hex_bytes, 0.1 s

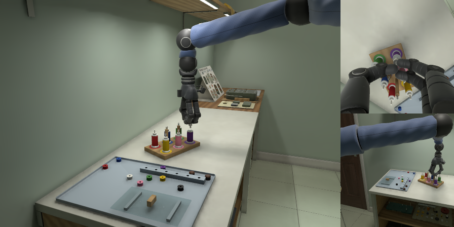R 79 334 1082, 2 100 -3, 35 -3 -94, 0, tips 0 -10 158, 15 8 160, -15 6 159. Base. Camera 450, 0 26 97, 100 1 0

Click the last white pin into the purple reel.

802800808800800800FFF800800800800800800800800800800800800
